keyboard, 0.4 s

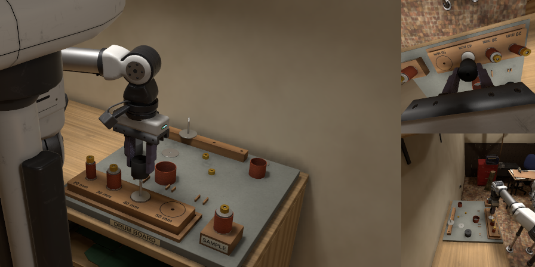R -95 514 833, 0 100 0, -88 0 47, 39. Base. Camera 1455, 3 46 89, 100 -7 0

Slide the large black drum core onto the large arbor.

> f8 w1 x4
